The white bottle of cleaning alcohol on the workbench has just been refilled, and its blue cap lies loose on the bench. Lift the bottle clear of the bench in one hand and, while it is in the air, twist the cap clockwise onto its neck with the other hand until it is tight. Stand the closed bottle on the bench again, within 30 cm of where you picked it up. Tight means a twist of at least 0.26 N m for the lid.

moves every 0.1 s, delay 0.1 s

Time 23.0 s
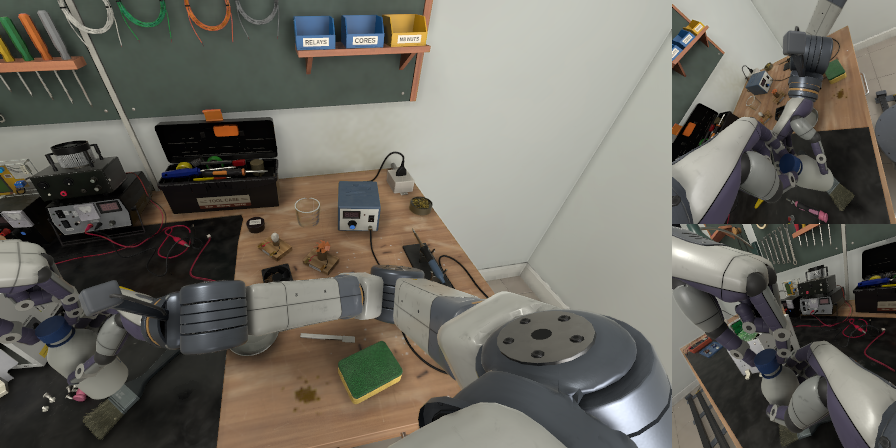C540 R414596297428555458447497585042t515518624i521574625m504575625r488572621l473570609e526611332 L414580298499600499425499434011t516471624i516435625m507455562r490457556l478458551e380511207

hold
hold
L500501499500507500500
L500501500500519500500
R500499500 L500501500499532500500t505461481
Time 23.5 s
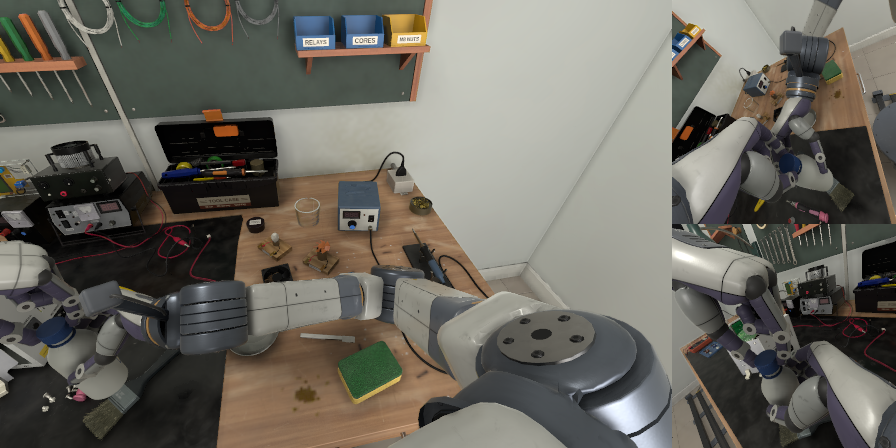C540 R414596297428555458447496585042t515517624i520574625m504575625r488572621l473570609e526611332 L414580297499600499421499439011t516471624i515435625m507455562r490457556l478458551e379512208

L500501501499543500500
L501501501499549499500
L501501501499552499500
L501501500499553499500
L501501500500553500500
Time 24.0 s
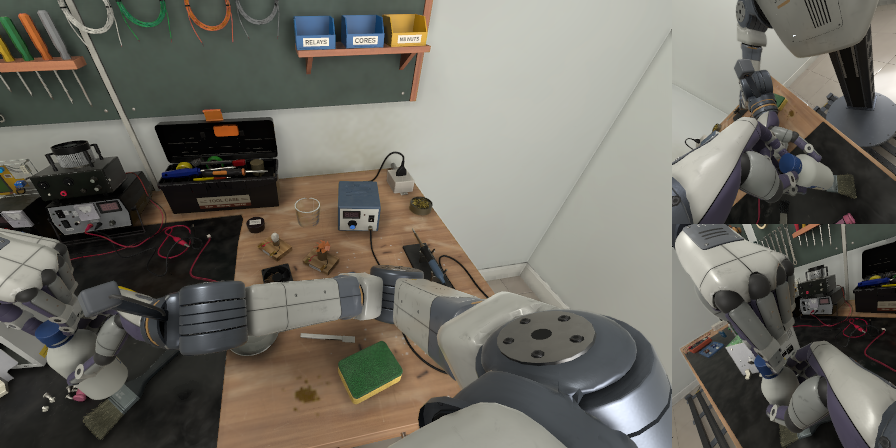C540 R414596297428555458447496585042t515518624i520574625m504575625r488572621l473570609e526611332 L415580298499600499401499511011t516471624i515435625m507455562r490457556l478458551e378522223

L501501500500552500500
L501501500499552500500
L501501500499552500500
L501501500499552500500
L500501499499552500500
